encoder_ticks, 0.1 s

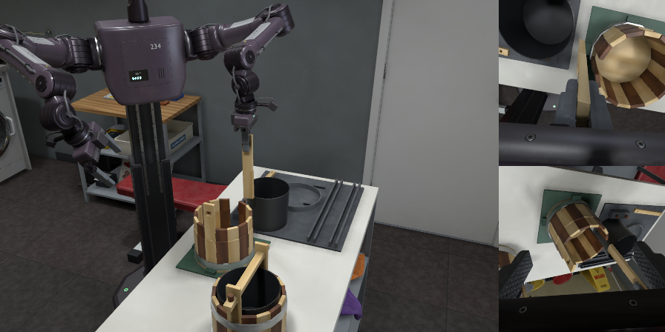R joints 117 41 -127 81 -58 54 73, 537 -186 1216, -18 53 -82, -86 32 40, 110. L joints 119 46 -122 107 -75 15 20, 470 234 1169, 0 1 -100, 79 -61 -1, 9. Torso joints 922. Base. Camera 1727 -248 1778, -83 32 -45, 37 93 -1
3377,2519,602,2968,1388,2667,2873,110,3403,2576,659,3269,1196,2223,2273,9,922,0,0,2048

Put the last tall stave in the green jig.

3378,2519,603,2969,1387,2668,2874,110,3330,2516,657,3261,1263,2173,2273,0,922,0,0,2048
